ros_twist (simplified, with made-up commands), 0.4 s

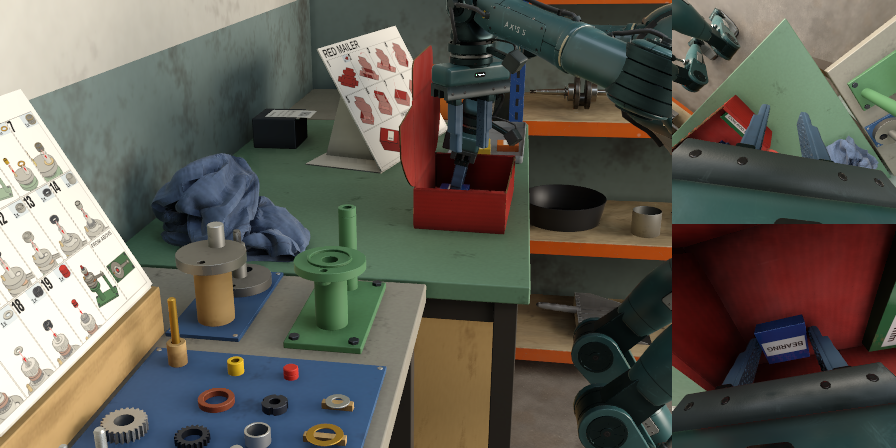R 465 6 21, 21 0 -98, 1 100 0, 62. L 414 325 199, 0 -1 -100, 78 62 -1, 37. Base. Camera 309 1572 523, 23 -91 -34, -97 -24 -3

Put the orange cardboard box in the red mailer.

right_twist: {linear: {x: -0.005, y: -0.007, z: 0.167}, angular: {x: 0.00, y: 0.00, z: 0.00}}
right_gripper: {position: 0.062}
left_twist: {linear: {x: 0.000, y: 0.000, z: 0.000}, angular: {x: 0.00, y: 0.00, z: 0.00}}
left_gripper: {position: 0.037}
cmd_vel: {linear: {x: 0.000, y: 0.000}, angular: {z: 0.000}}
